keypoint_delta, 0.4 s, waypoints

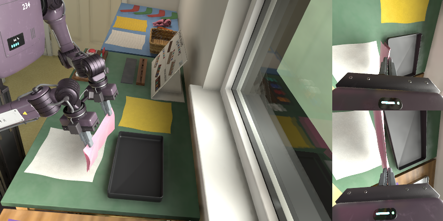R -162 680 635, 29 96 -6, 94 -29 -20, 2. L -126 680 812, 29 96 -6, 94 -29 -19, 2. Base. Camera 846, 10 61 78, 99 -16 0

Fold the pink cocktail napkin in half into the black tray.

R553492487507498501499500505 L541491488499502506507499502 B500500500
